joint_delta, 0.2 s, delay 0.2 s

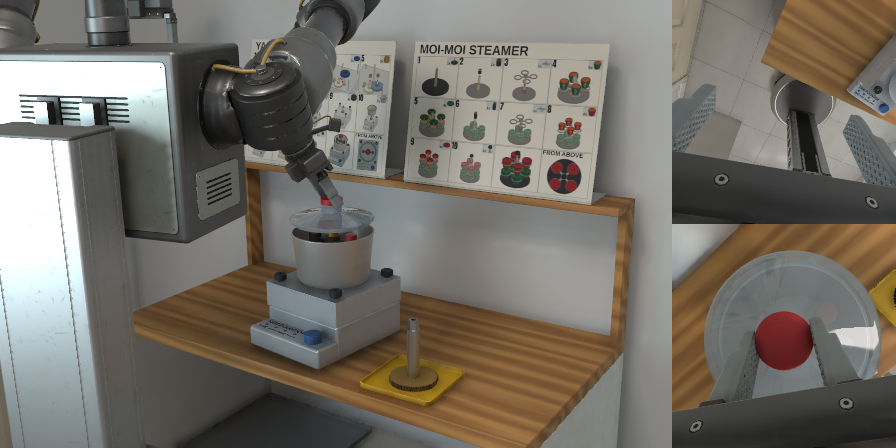R joints 116 0 -126 114 -74 -4 60, 517 -149 300, 37 -34 -87, -67 -74 0, 44. L joints 143 16 -139 72 -84 55 125, 559 297 590, 0 0 -100, 0 -100 0, 110. Torso joints 926. Camera -965 -808 703, 88 39 -27, 39 -92 -3

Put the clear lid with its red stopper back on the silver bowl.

R494498497500500494503490 L500501500501500499500500
